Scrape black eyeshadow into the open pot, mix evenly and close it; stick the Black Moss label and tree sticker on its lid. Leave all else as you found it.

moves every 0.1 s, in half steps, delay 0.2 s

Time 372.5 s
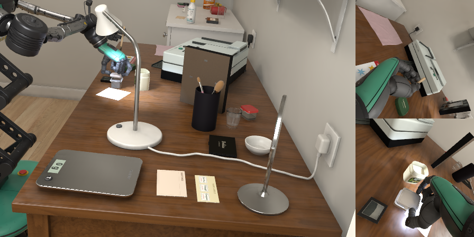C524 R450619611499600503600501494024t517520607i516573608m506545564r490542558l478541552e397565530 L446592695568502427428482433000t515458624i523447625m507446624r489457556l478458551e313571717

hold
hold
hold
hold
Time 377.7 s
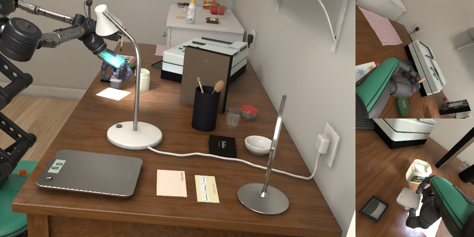C524 R450623611501599513600499498024t516520607i517574608m506545564r490542558l478541552e394567526 L446592695568502427428482433000t515459624i523447625m506446625r489457556l478458551e313571717

R500494500500504500500
R497496501497510501500
R496498502497514501500
R497498501496514500500
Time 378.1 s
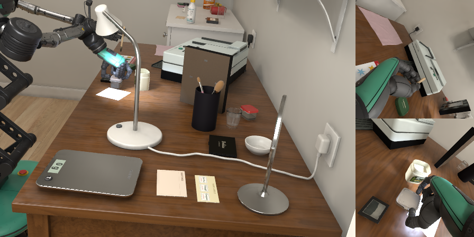C524 R450622611501599513600500496024t517520607i516573608m506545564r490542558l478541552e394567526 L446592695568502427428482433000t515459624i523447625m506446625r489457556l478458551e313571717

R500500500497510498500
R500504500
hold
hold
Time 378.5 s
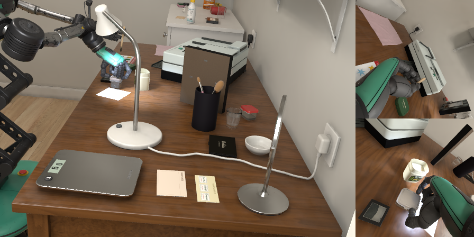C524 R450622611502599510599499487024t517520607i516573608m506545564r490542558l478541552e395568529 L446592695568502427428482433000t515459624i523447625m506446625r489457556l478458551e313571717

hold
hold
hold
hold
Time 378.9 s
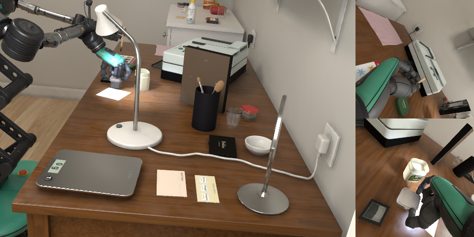C524 R450622611502599510599499487024t517520607i516573608m506545564r490542558l478541552e395568529 L446592695568502427428482433000t515459624i523447625m506446625r489457556l478458551e313571717

hold
hold
hold
hold
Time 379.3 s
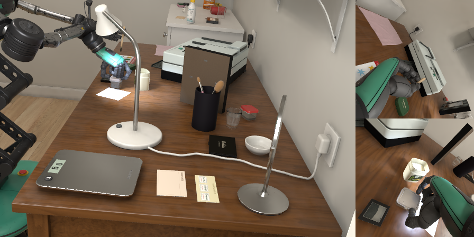C524 R450622611502599510599499487024t517520607i516573608m506545564r490542558l478541552e395568529 L446592695568502427428482433000t515459624i523447625m506446625r489457556l478458551e313571717

Rt499502499i500497499
Rt500501500i500499500
Rt500499500i500501500
Rt500498500i500502500
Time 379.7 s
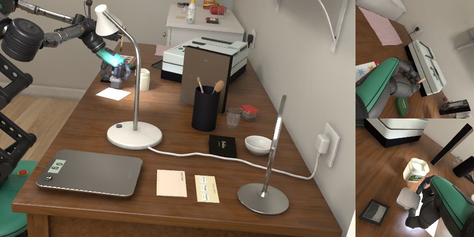C524 R450622611502599510599499487024t517520607i516573608m506545564r490542558l478541552e395568529 L446592695568502427428482433000t515459624i523447625m506446625r489457556l478458551e313571717

Rt500497500i500503500
Rt499496501i499505500m500499503r500500502l500500502
Rm500499506r500499504l500500503
Rm500499507l500500503
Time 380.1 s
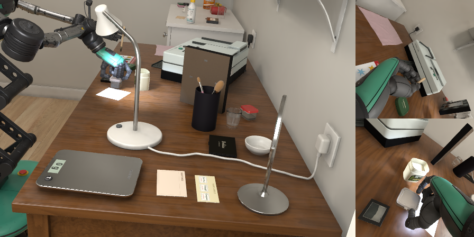C524 R450622611502599510599499487028t517517607i516576608m506545564r490542558l478541552e395568529 L446592695568502427428482433000t515459624i523447625m506446625r489457556l478458551e313571717

Rm500500506l501498503
Rm500500504r500500502l501498503
Rr500500502l501499503
Rr500500502
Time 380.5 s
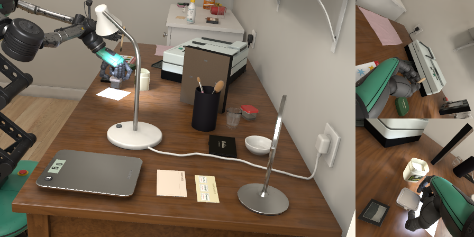C524 R450622611502599510599499487031t516515608i516579608m506543572r490541562l478540556e395568529 L446592695568502427428482433000t515459624i523447625m506446625r489457556l478458551e313571717

Rr500500502l500500502
Rr500500502
hold
R497494501r500499501
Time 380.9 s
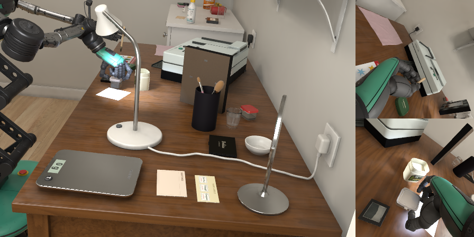C524 R450622611502599510599499487031t516515608i516579608m506543574r490541565l479539559e395568529 L446592695568502427428482433000t515459624i523447625m506446625r489457556l478458551e313571717

R493484500
R488478500
R481476501e506488494
R476476502
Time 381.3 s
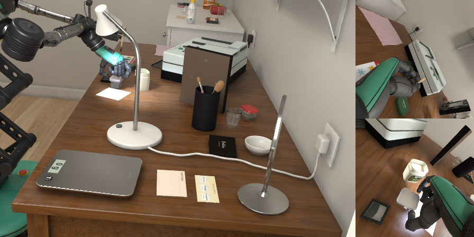C524 R449620612503599510599499487031t516515608i516579608m506543574r490540566l478539560e395568529 L446592695568502427428482433000t515459624i523447625m506446625r489457556l478458551e313571717

R470474504
R477480503
R490490501
hold
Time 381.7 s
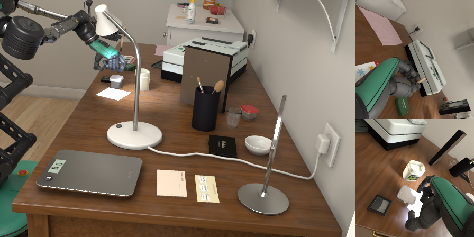C524 R443615612503599510599499487031t516515608i516579608m506543574r490540566l478539560e396566528 L446592695568502427428482433000t515459624i523447625m506446625r489457556l478458551e313571717

hold
hold
hold
hold
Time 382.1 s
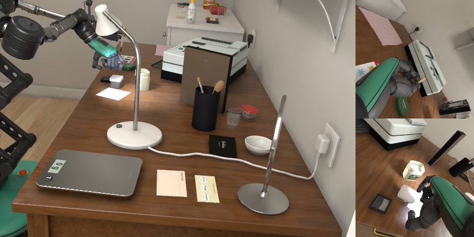C524 R443614612502599510599499487031t516515608i516579608m506543574r490540566l478539560e396566527 L446592695568502427428482433000t515459624i523447625m506446625r489457556l478458551e313571717

hold
hold
Rt511505503i500507503m500500505r500500501
Rt537524502i501528506m499508528r500499513l501499503
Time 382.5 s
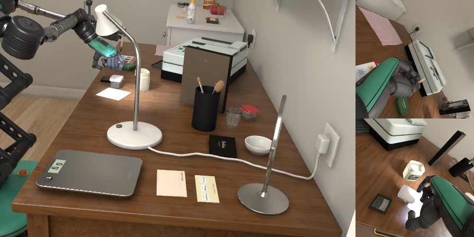C524 R443614612502599510599499487031t516515608i516579608m506543574r490540566l478539560e396566528 L446592695568502427428482433000t515459624i523447625m506446625r489457556l478458551e313571717

Rt550545491i505547500m497548551r497523546l497506527
Rt541561475i509548490m498592533r492574549l489538544
Rt511563466i508531487m499594501r493603514l478574525
Rt489546473i506514490m500558480r496575489l483574498
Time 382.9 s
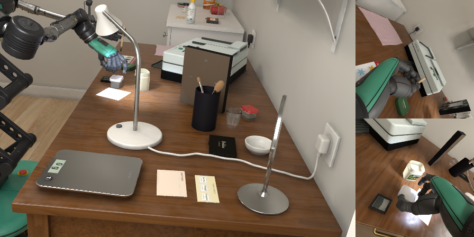C524 R443614612502599510599499487030t552536610i517608615m505554607r490540586l482539568e396566528 L446592695568502427428482433000t515459624i523447625m506446625r489457556l478458551e313571717

Rt487524484i503506494m501517490l494540487
Rt493506497i499494506m500499501r501503497l499508494
Rt496487509i492466523m499464517r501480512l500495504
Rt488472515i491434528m500417503r503435513l506466513
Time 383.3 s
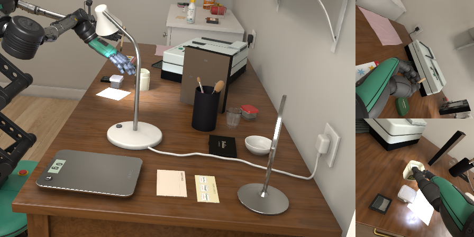C524 R443614612502599510599499487028t562600575i526640600m504647609r483638604l459616592e396566528 L446592695568502427428482433000t515459624i523447625m506446625r489457556l478458551e313571717

Rt477460510i495419515m502409468r506409480l516432495
Rt466456496i499445503m502440450r506430454l517433467
Rt476470493i501471496m502480463r504470452l506461457
Rt487485494l505491472
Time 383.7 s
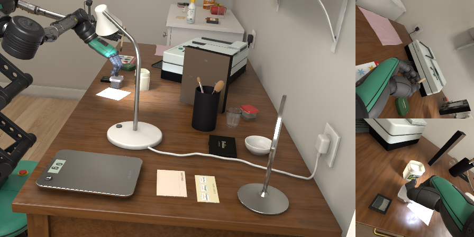C524 R443614612502599510599499487000t542569588i516565628m505552600r488554603l473560598e396566528 L446592695568502427428482433000t515459624i523447625m506446625r489457556l478458551e313571717

Rt495496497i500496499m500499496r500499491l503500491
Rt498498499i500497499m500500498l501500497
Rt498498499
R508500502498494503500
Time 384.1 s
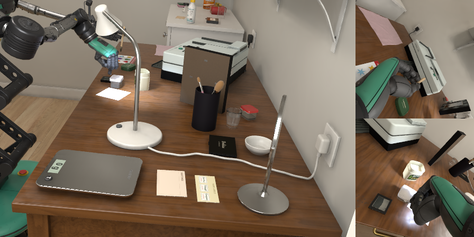C524 R443614612502599510599499487000t524546581i517550625m506543576r490541567l477538561e396566528 L446592695568502427428482433000t515459624i523447625m506446625r489457556l478458551e313571717

R527498509491482511500t498499500
R539496513487476515500t499500500
R537500512488476514500
R527506509491482511500
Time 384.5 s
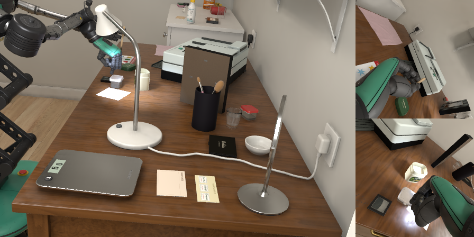C524 R447614613496600506600504496000t521544580i517548625m506544574r490540566l478538560e397565529 L446592695568502427428482433000t515459624i523447625m506446625r489457556l478458551e313571717

R512514503
R504518500
R501518498
R500514500
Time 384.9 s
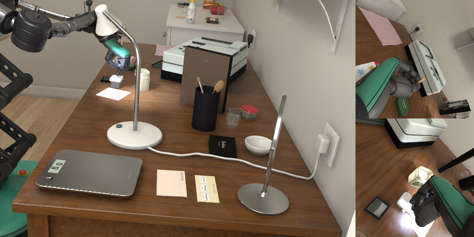C524 R451617614489599499599511505000t521544580i517548625m506544574r490540566l478538560e400563534 L446592695568502427428482433000t515459624i523447625m506446625r489457556l478458551e313571717

R498518499i500501500
R496524500
R496528500i500502501
R494528499
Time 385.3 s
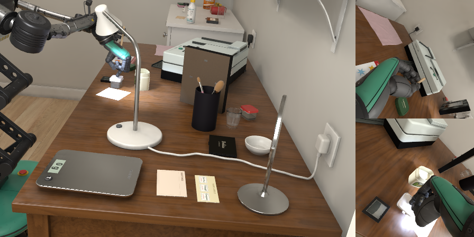C524 R452618614491600500599509505000t521544580i518544623m506544574r490540566l478538560e399563534 L446592695568502426428483433000t515459624i523447625m506446625r489457556l478458551e313571717

Ri499506503
hold
Ri498508503
Ri498509503
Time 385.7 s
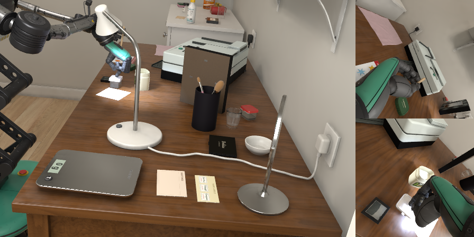C524 R452618614491600500599509505000t521544580i519540622m506544574r490540566l478538560e399564534 L446592695568502427428483433000t515459624i523447625m506446625r489457556l478458551e313571717

Ri498510503
Ri498511504
R494526499i498511504
Ri498512504
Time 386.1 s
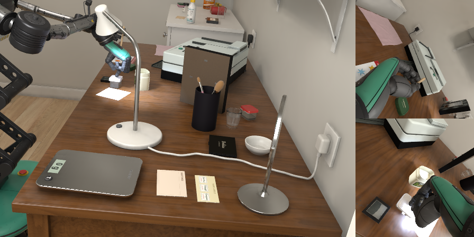C524 R452618615491600501599509505000t521543581i518541622m506544574r490540566l478538560e399564534 L446591695568502427428483433000t515459624i523447625m506446625r489457556l478458551e313571717

R494522499i497514504
R494516499i497515505
R494510499i497516505e501496498 Lt502485495m499508496
R497504498
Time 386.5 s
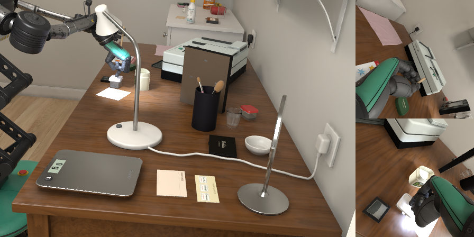C524 R452618615490600500599510506000t521544580i518543623m506544574r490540566l478538560e399564534 L446592695568502427428483433000t515459624i523447625m506446625r489457556l478458551e313571717

R499500497i497515504
R501496498i498511503
R499482497i498511502
R499466497i499504501
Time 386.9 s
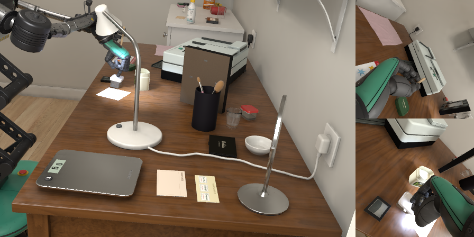C524 R451617615490599500599510505000t521544580i517551625m506544574r490540566l478538560e399563534 L446592695568502427428482433000t515459624i523447625m505447625r489457556l478458551e313571717

R501468498i500497499
Ri501492498
Ri501491498
Ri501494499
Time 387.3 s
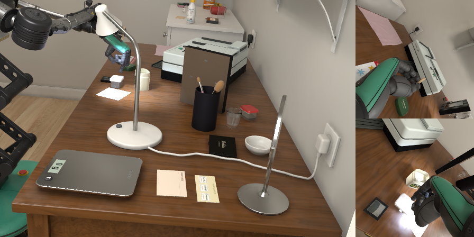C524 R451611614490599500599510505000t521544580i516558627m506544574r490540566l478538560e400561533 L446592695568502427428482433000t515459624i523447625m505447625r489457556l478458551e313571717

Ri501496499
Ri501497499
Ri500498499
hold
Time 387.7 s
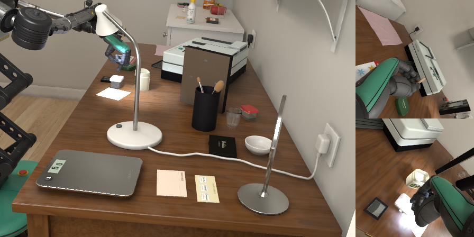C524 R451611614490599500599510505000t521544580i517549625m506544574r490540566l478538560e400561533 L446592695568502427428482433000t515459624i523447625m505447625r489457556l478458551e313571717

Ri500499500
hold
hold
hold
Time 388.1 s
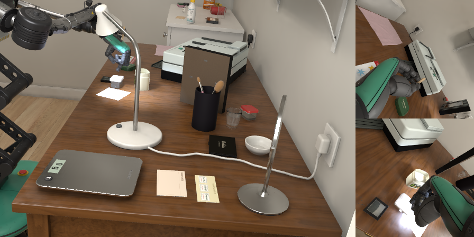C524 R451611614490599500599510505000t521544580i517548625m506544574r490540566l478538560e400561533 L446592695568502427428482433000t515459624i523447625m505447625r489457556l478458551e313571717

hold
hold
Lt502484494m500507497
hold
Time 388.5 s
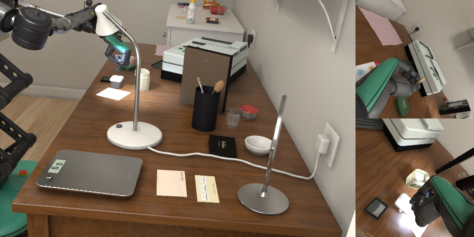C524 R451611614490599500599510505000t521544580i517547624m506544574r490540566l478538560e400561533 L446592695568502427428482433000t515459624i523447625m505447625r489457556l478458551e313571717

hold
hold
R486488496501510494500
R473476494500520488500
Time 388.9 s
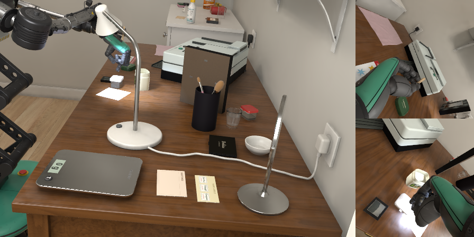C524 R451611614490599500599510505000t521544580i517547624m506544574r490540566l478538560e400561533 L446592695568502427428482433000t514459624i523447625m506446625r489457556l478458551e313571717

R466472494499522486500
R468474495500520488500
R481484496500514493500
R496494500
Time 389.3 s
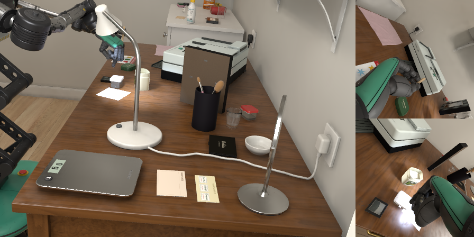C524 R446607613498600501600502492000t521544580i517547624m506544574r490540566l478538560e400561532 L446592695568502426428482433000t514459624i523447625m506446625r489457556l478458551e313571717

hold
hold
hold
hold
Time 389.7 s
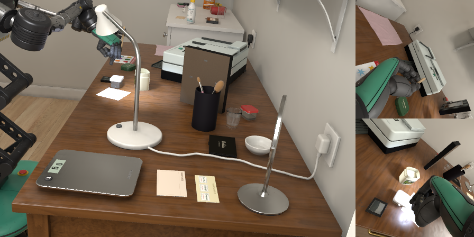C524 R445605613500600500599500488000t521544580i517547624m506544574r490540566l478538560e400561533 L446592695568502427428482433000t514459624i523447625m506446625r489457556l478458551e313571717

Rt500500502i500503501
Rt499498518i498518504
Rt497481538i497538504
Rt495458540i498548499
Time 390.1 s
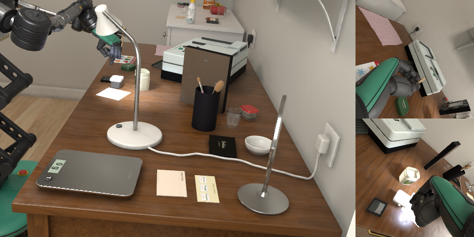C524 R445605613500600500599500488000t521544582i517549625m506544574r490540566l478538560e400561533 L446592695568502427428482433000t514459624i523447625m506446625r489457556l478458551e313571717

Rt496448523i500540495l501501500
Rt497463506
Rt499482499
Rt499493498
